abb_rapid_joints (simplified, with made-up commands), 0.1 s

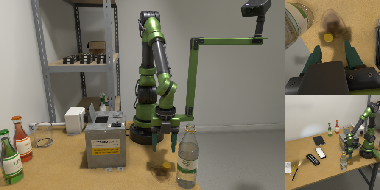R joints 0 -2 10 142 -12 45 5, 238 37 87, 2 -1 -100, -12 -99 0, 56. Camera 815 -86 467, -95 7 -30, 8 100 0
MoveAbsJ [0.3,-1.7,9.6,142.1,-12.1,45.0,5.0], v10, fine, tool0;
g_MoveTo 56.0;

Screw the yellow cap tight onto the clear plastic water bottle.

MoveAbsJ [-0.9,2.6,10.9,141.9,-11.1,41.3,4.7], v200, fine, tool0;
